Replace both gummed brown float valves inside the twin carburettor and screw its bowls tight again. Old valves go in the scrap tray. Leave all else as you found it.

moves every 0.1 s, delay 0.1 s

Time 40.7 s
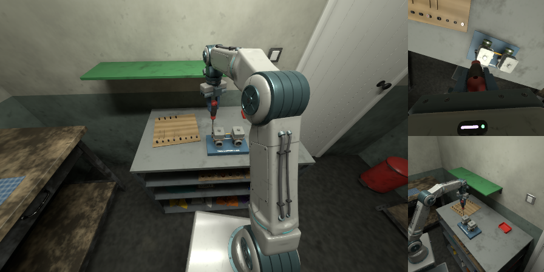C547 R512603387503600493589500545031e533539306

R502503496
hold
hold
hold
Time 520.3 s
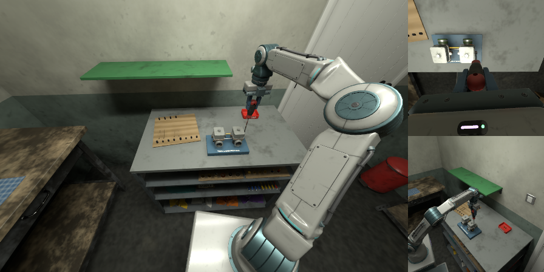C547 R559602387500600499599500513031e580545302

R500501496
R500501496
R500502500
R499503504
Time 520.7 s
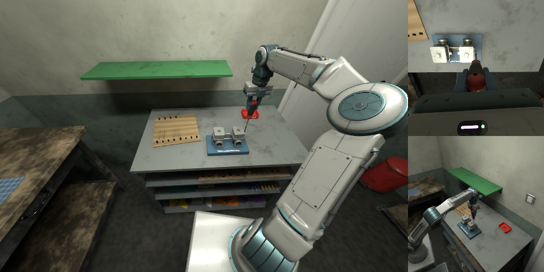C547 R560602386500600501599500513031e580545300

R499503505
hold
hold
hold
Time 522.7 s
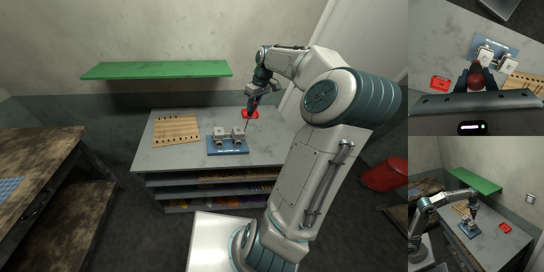C547 R560603386500600501407500463031e560536298

R499501501500558501500
R498501502500558500500
R498501500501558500500
R498501501501558500500
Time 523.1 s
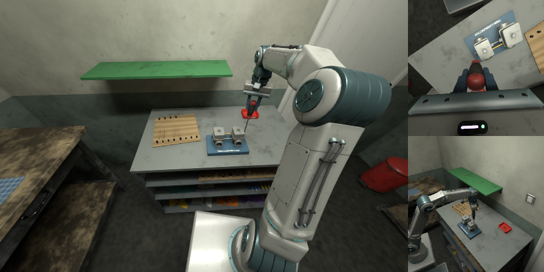C547 R559603386501600500411501546031e556536298

R498501501501557500500
R499501503500557500500
R499501502501558500500
R500501502501558500500
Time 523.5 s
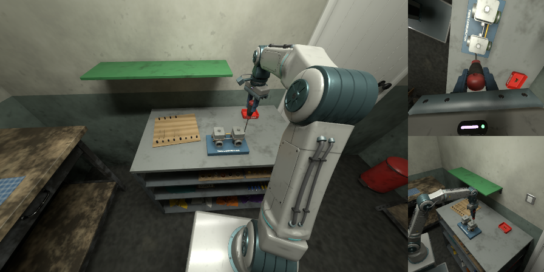C547 R559603387502600500475501597031e552535299

R500501502501558500500e497501503
R500501502501558500500
R503501501501557501500
R501501501501557500500
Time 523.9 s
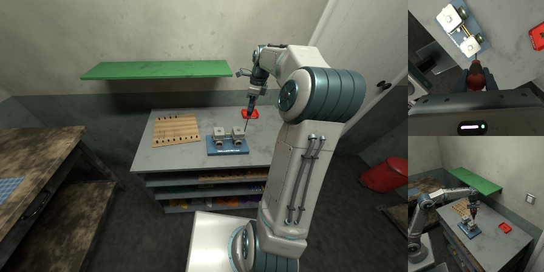C547 R559603387502600498557500582031e549536300

R502501502500558500500
R502501501500553500500
R501497501500529500500
R499493501500500499500
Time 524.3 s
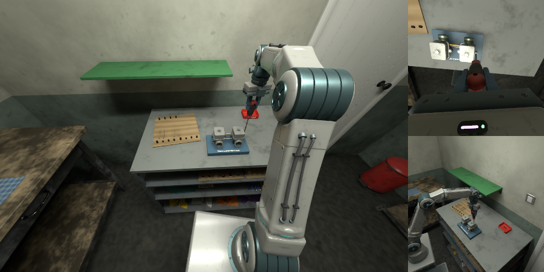C547 R560603387500600498599500514031e547536302

R498493501500472499500
R499497498501453500500
R501499499500445501500
R499499498500444500500
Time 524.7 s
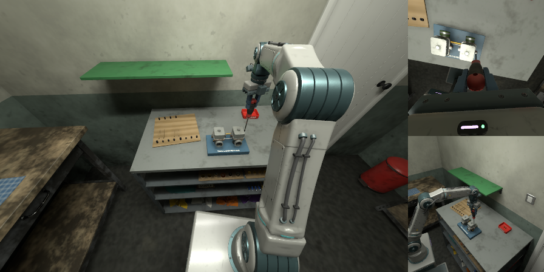C547 R559601387501600499590499543031e547536301

R499500499500444500500
R499500498500443500500
R500499499500443500500
R500499499500443500500
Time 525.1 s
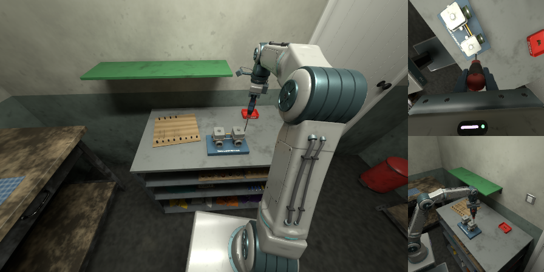C547 R559601387502600500519500598031e550535299

R500500499500443500500e511501498
R501500498500443500500
R501500500499444500500
R501499499500444500500
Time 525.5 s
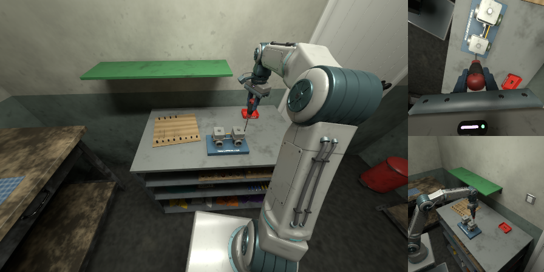C547 R559601386501600501439500580031e554535298

R501500500500443500500
R502500499500443500500
R501500500500443500500
R501500500500443500500
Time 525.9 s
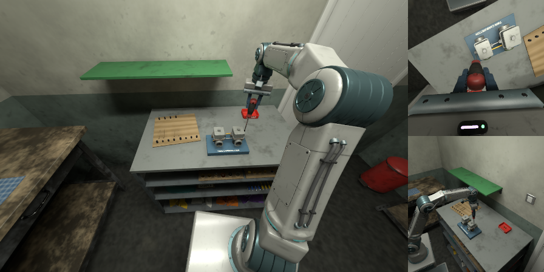C547 R559601386500600501402500519031e557535298

R502499500500443500500e513502501
R502499501500443500500
R502500502500443500500
R500500502500444500500
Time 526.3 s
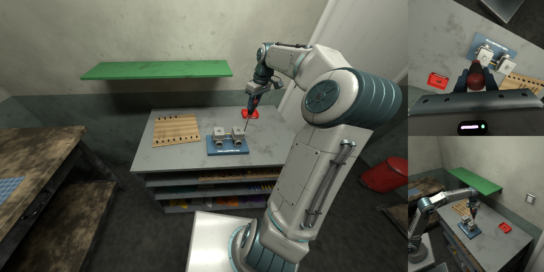C547 R560601387499600501420500439031e562537298

R500500501500444500500
R501500500501443500500e514506502
R500500500501443500500
R500500501500443500500
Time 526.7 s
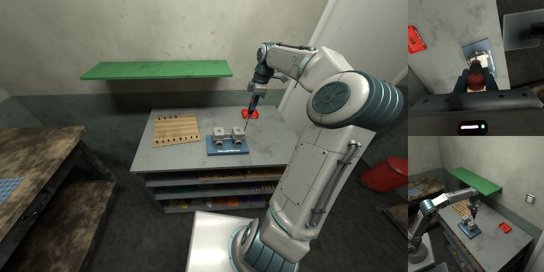C547 R560601387498600500492500400031e567539299

R499499502500443500500
R499500502500443500500
R499500501500443500500
R499500501500444500500
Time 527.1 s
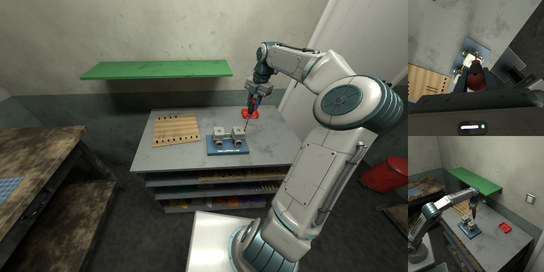C547 R560601388499600499569500427031e572542301

R499500501500444500500e515509505
R498500501500447500500
R499501500500466500500
R499503499
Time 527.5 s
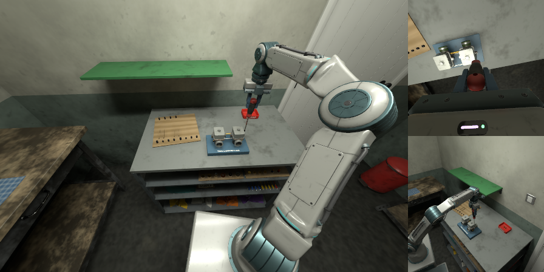C547 R559601388500600498600500507031e578546303

R500504500500498500500
R500504500
R500502499
R500501496
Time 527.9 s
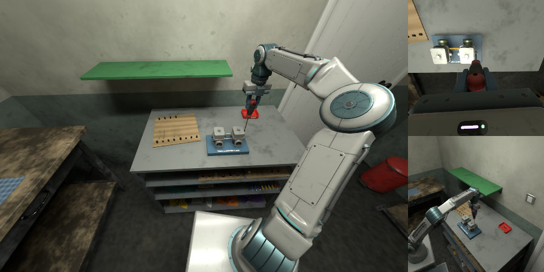C547 R559602388500600498599500512031e579546303

R501501496
R501501496
R500501497
R500501496
